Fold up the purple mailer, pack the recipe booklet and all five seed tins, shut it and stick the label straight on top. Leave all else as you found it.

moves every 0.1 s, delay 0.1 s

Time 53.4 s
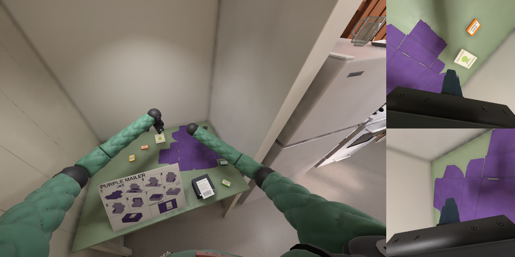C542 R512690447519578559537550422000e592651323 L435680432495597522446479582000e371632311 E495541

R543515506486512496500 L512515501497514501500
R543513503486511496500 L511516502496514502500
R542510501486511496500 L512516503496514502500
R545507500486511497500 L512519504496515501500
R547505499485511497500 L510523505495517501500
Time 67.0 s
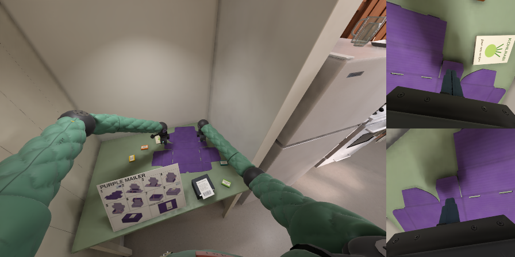C542 R515714443499599513509513401000e577654324 L443714436499599512490488599000e387583344 E495541

R464500495497500500500 L536500502497500500500
R468511495497500500500 L533511501497500500500
R471520495497500500500 L531519501497500500500
R477527496497500500500 L524527501497500500500
R486526498498500500500 L515526500e538535500
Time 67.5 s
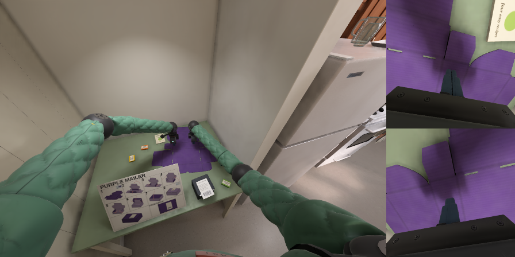C542 R498722441499600506510506401000e561652327 L460722438499600506490494599000e403593347 E495541

R501497499502500500500 L500497498503500500500e508505501
R513464498506500501500 L489464496507500500500e480475502
R524450494509500501500 L477449490509500501500
R530455487509500501500 L474453482509500501500
R534469478506500501500 L471468472506500501500
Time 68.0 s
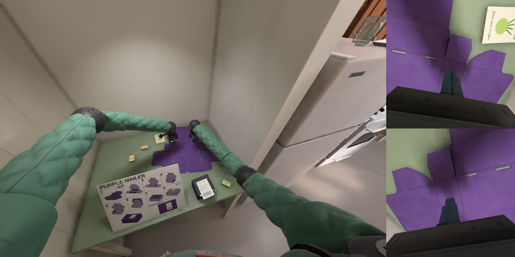C542 R505709439498599517509517402000e575656321 L454709434498599517490483598000e389578346 E495541

R537482469 L470480462e458494482
R535495461498500500500 L474494454498500500500e461506479
R532503456495500499500 L477502451495500499500e468507481
R531508452493500499500 L479507448493500499500e475507484
R530510452493500500500 L480510448493500499500e478506485
